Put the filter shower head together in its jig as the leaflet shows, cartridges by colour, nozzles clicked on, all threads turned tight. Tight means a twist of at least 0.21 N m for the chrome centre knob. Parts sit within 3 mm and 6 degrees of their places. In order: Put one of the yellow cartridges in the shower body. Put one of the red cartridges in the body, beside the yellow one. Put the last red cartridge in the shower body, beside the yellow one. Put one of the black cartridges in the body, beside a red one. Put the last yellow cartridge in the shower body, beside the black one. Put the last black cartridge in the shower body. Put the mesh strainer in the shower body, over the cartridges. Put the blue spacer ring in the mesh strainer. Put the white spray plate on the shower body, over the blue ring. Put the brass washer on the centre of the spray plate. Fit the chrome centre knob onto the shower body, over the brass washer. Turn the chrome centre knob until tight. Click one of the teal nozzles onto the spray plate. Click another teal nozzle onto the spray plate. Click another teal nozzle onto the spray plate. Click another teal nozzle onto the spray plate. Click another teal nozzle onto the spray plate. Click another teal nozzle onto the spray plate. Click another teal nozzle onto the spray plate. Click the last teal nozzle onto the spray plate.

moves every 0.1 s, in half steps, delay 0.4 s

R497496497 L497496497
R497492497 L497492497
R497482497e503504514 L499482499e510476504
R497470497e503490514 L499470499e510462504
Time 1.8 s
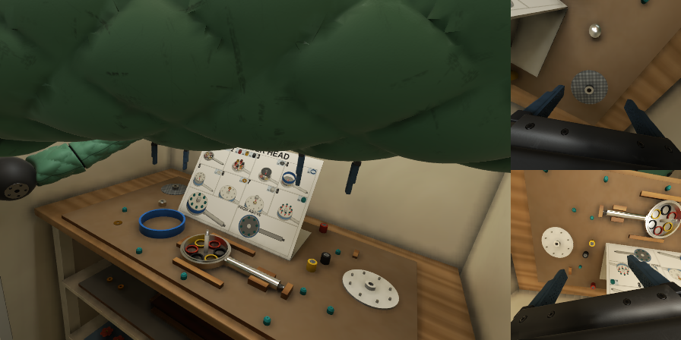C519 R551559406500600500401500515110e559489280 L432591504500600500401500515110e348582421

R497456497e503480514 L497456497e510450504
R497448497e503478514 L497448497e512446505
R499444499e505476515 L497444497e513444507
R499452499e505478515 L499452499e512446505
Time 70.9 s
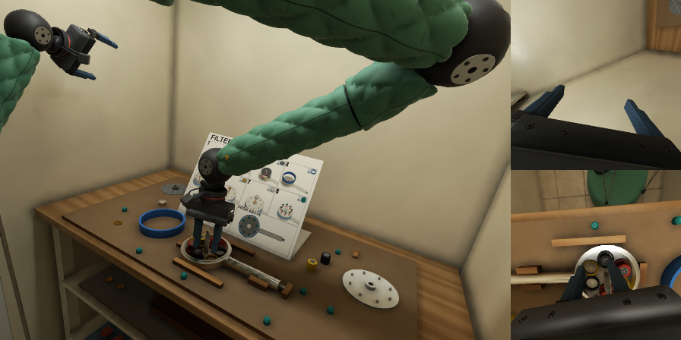C519 R489607401497599487411503545040e573475347 L388503477529522593443582499110e334594363

R615492508508574494500e496484430
R611496516505572496500e496490452
R615500522502574499500e498496471
R611502523500572500500e497502487
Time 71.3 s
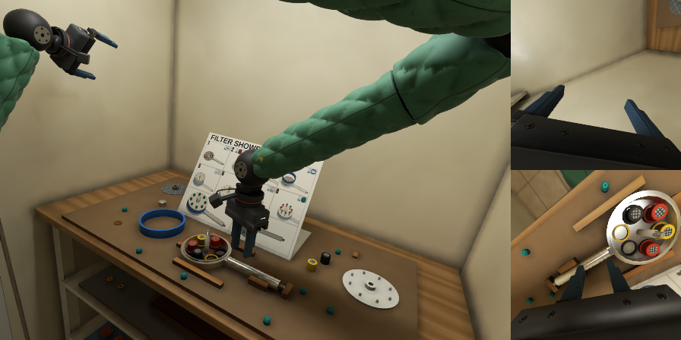C519 R514604398498600497447501585040e575468322 L388503477529522593443582499110e334594364

R605502522500568500500e499504496
R586502517500556497500
R559506510500540497500
R530512507502522499500
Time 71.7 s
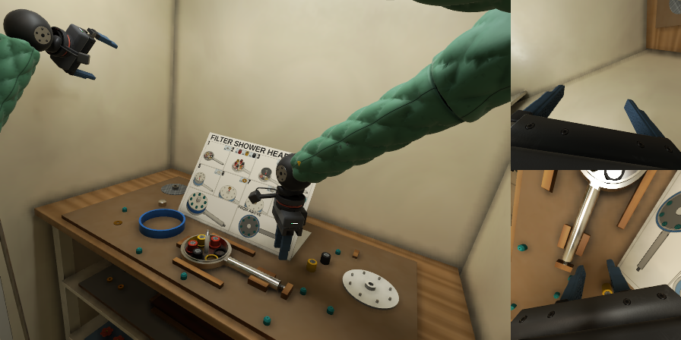C519 R538604402499600500498500600040e575466313 L388503477529522593443582499110e333594363

R514516502500510500500
R504512499
hold
hold
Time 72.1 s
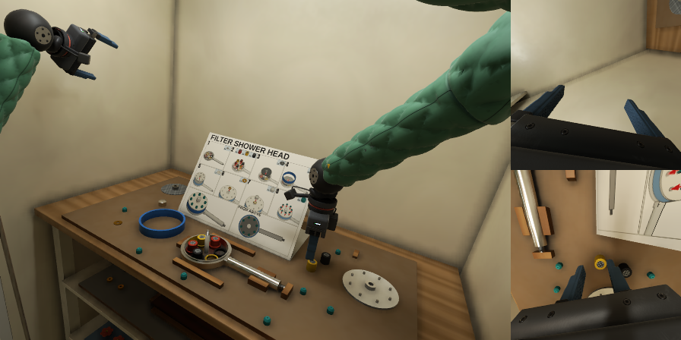C519 R555606406500600500534500594040e575466313 L388503477529522593443582499110e333594363

hold
hold
R496508498
R496518501
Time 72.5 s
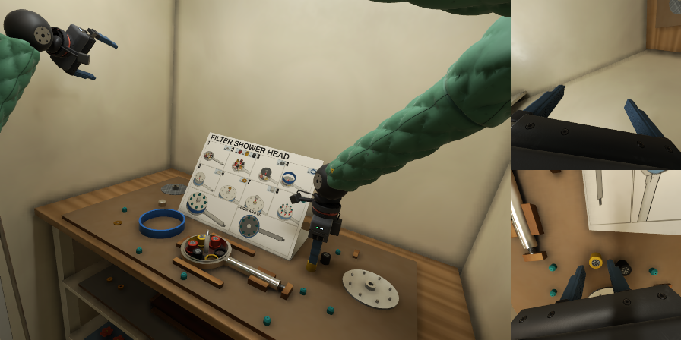C519 R556608406500600500537500593040e575467315 L388503477529522593443582499110e333594363

R496518501
R499514498
R499508496
hold
hold
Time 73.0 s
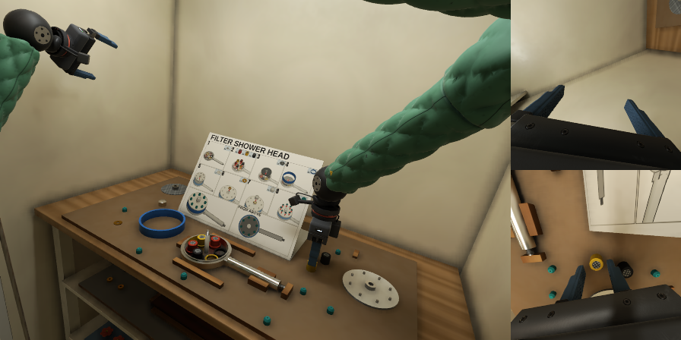C519 R556611407500600500536500593040e575467318 L388503477529522593443582499110e333594363

R499496498502500499481
hold
hold
hold
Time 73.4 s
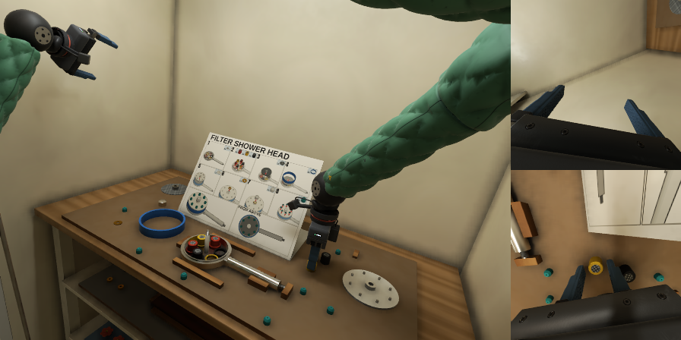C519 R556613406500600500536500593040e575468319 L388503477529522593443582499110e333594363

hold
R496496498500500500496
hold
hold
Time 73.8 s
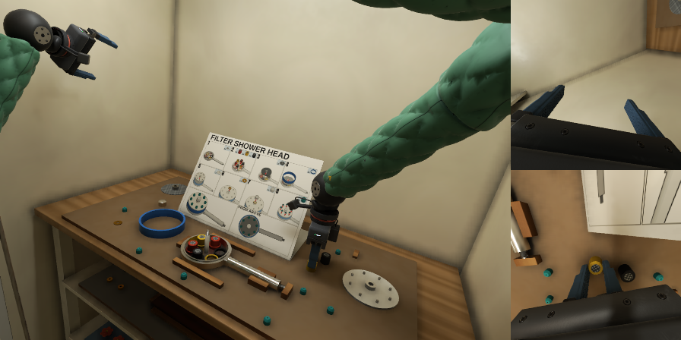C519 R556613406500600500536500593025e575468319 L388503477529522593443582499110e333594363

hold
R492482496
R481468492
R449454483
R416446476e496496472
R391442470e498500474
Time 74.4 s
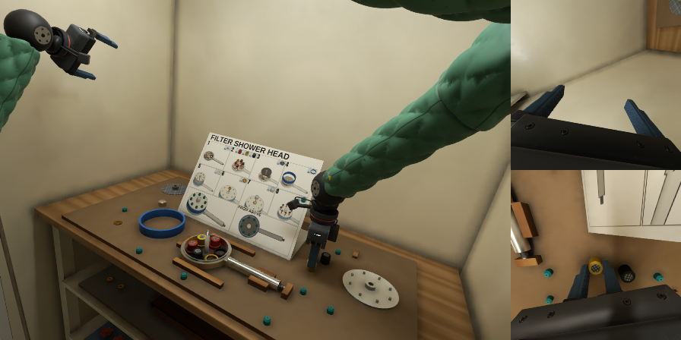C519 R555613406500600500536500593025e575467318 L388503477529522593443582499110e333594363

R384442468e498500481
R378452473e500502503
R374464481e503506530
R372490495e506514571
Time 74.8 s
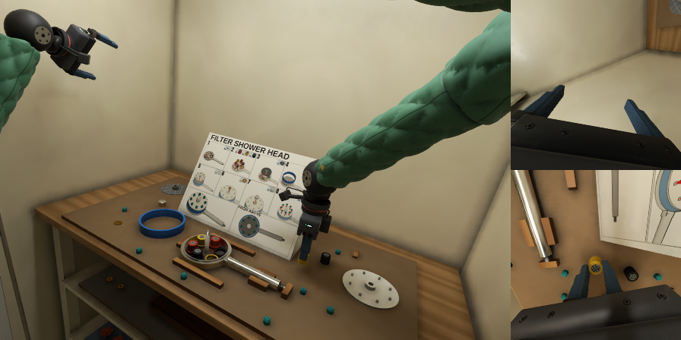C519 R543603403500600501536499593025e574466311 L388503477529522593443582499110e333594363

R372514505e507522608
R383532515e503532632
R396540519e495534635
R419540517e489534614
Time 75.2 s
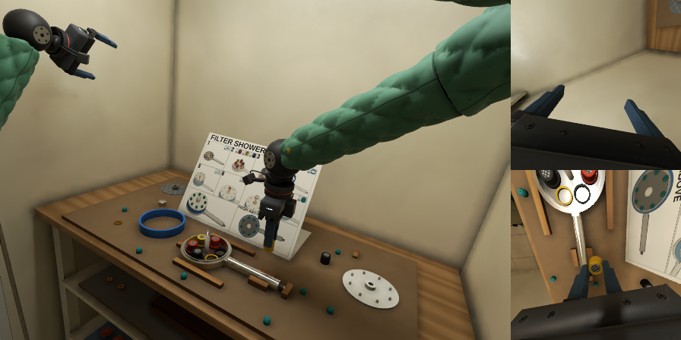C519 R518594398500600501537499593025e575467316 L387503477529522593443582499110e333594364

R443534511e487530585
R466530501
R486520498
hold
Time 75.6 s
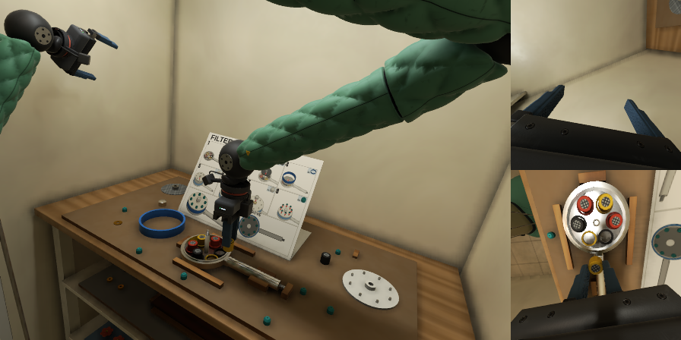C519 R495602402500600500536500593025e574474342 L388503477529522593443582498110e334594363

R499500498
R499498498
hold
hold
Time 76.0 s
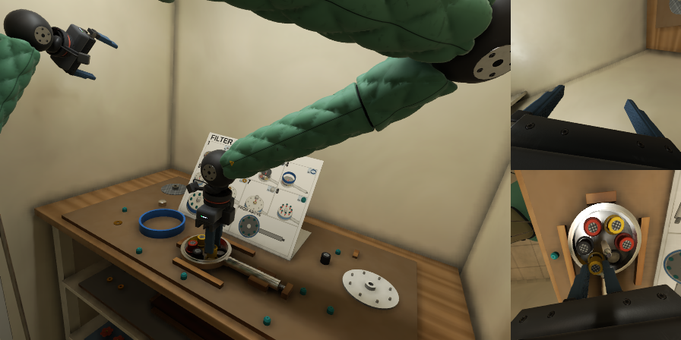C519 R489608403500600500536500593025e573477349 L388503477529522593443582499110e334594363

hold
hold
hold
hold
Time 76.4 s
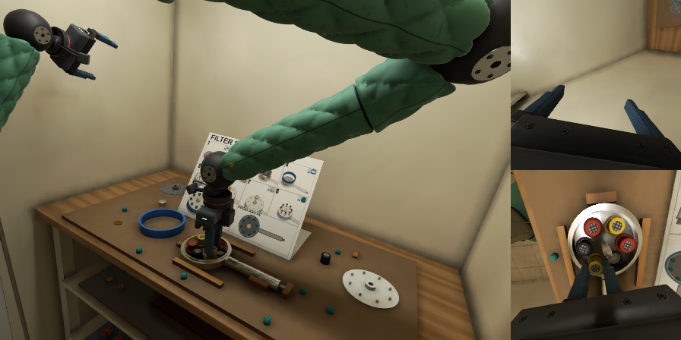C519 R489608403500600500536500593025e573477349 L388503477529522593443582499110e334594363

R500496497495500496500
R504498495491500492500
R502502496492498493500
R500508497
R499510498
R499510498
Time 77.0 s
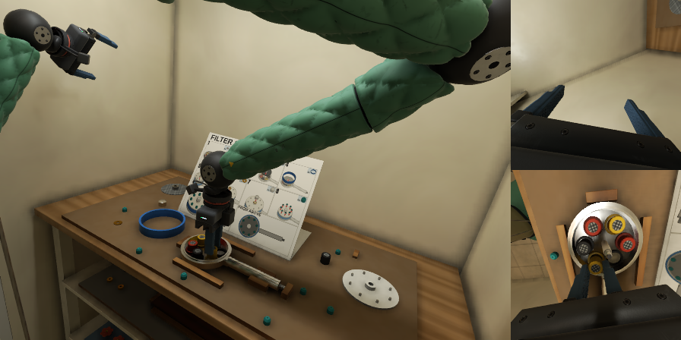C519 R489608403502600497536502593025e572477351 L388503477529522593443582499110e334594363

R499510498
R500514497
hold
hold
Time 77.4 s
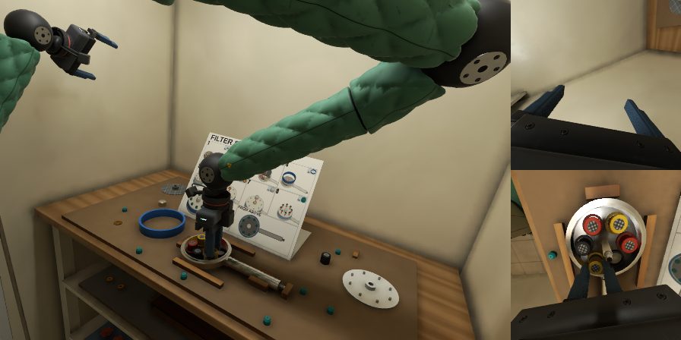C519 R489610403503600495536503593025e572478353 L388503477529522593443582499110e334594363

hold
hold
R504498495
R504490495502500499500
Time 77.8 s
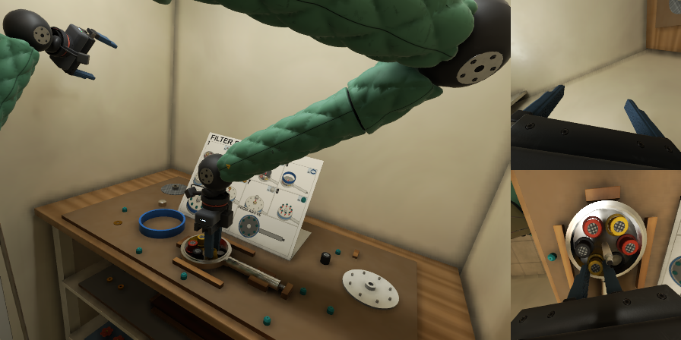C519 R489611403503600496536503593025e572479354 L387503477529522593443582499110e334594363

R502488496504500502500
R496490498508500507500
R495494496506500505500
R496496498504500502500
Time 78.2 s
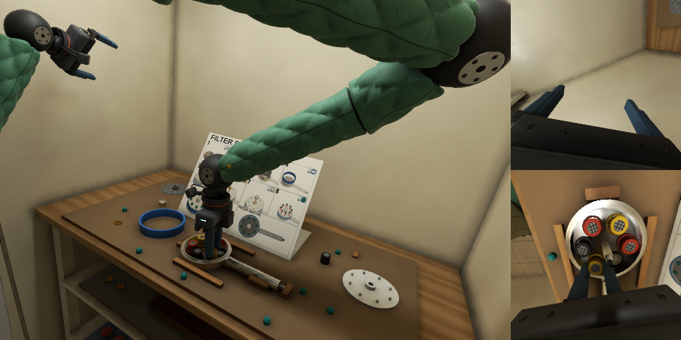C519 R490610403503600496536503593025e572478352 L388503477529522593442582499110e334594363

hold
hold
hold
hold
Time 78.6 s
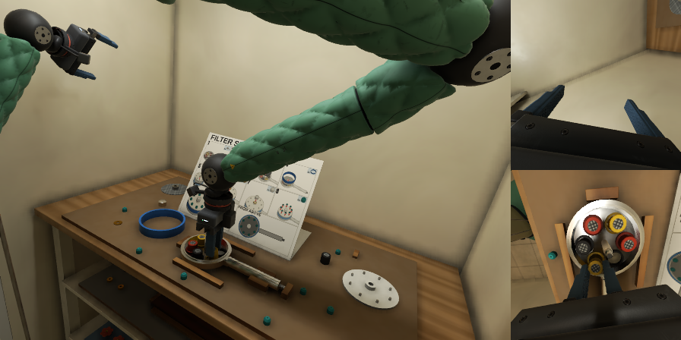C519 R489609403500600500536500593025e573477349 L388503477529522593443582499110e334594363

hold
R499500496
hold
hold
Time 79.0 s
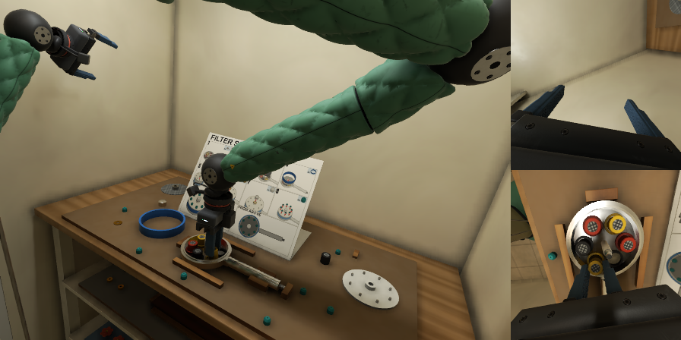C519 R489609403500600500536500593025e573477349 L388503477529522593443582499110e334594363

hold
hold
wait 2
R497496500505500509500
R496494501509500518500
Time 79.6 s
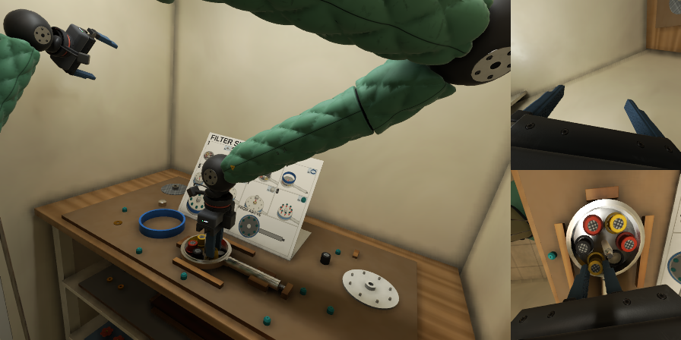C519 R489610403500600500536500593025e573477349 L388503477529522593443582499110e334594363

R496494498513500523500
R496496498511500521500
R496502498508500514500
R497510500
R497512500
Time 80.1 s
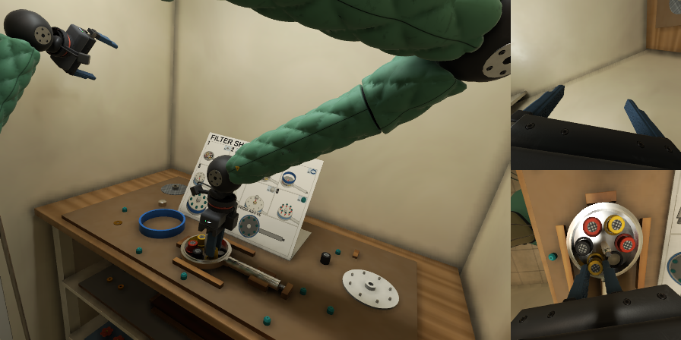C519 R489609403489599505536499593025e574475343 L388503477529522593443582499110e334594363

R497510500
hold
hold
R498496497500500500500
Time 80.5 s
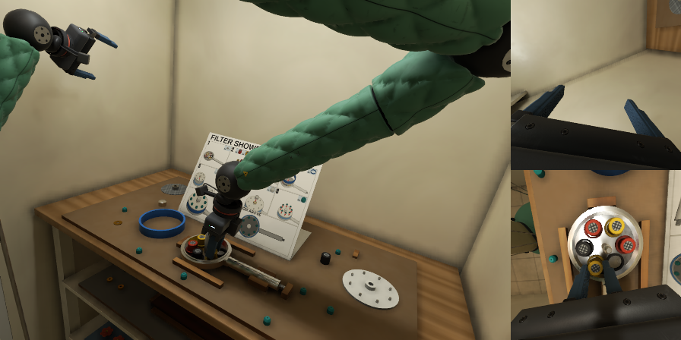C519 R489611403483598509536498593025e574475341 L388503477529522593443582499110e333594363

hold
hold
hold
R499498498500500500510
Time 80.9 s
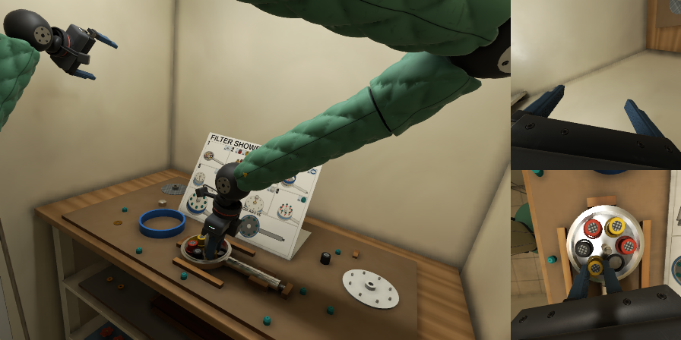C519 R489611403483598508536498593025e574475341 L388503477529522593443582499110e334594363

R499498498500500500505
hold
hold
R498498497502500499500
R498486497
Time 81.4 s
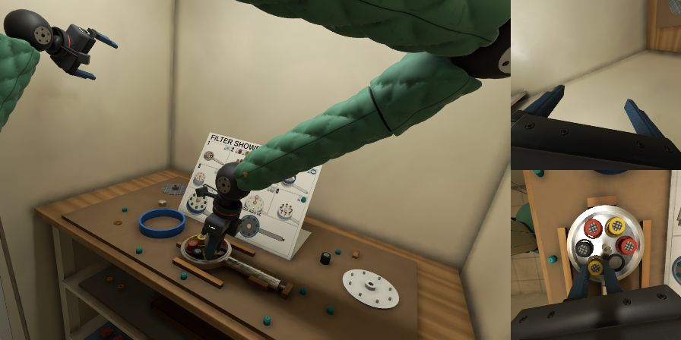C519 R489611403483598508536499593035e574475342 L388503477529522593443582499110e334594363

R499472498
R497462500
R496458498
R500464497497500492500
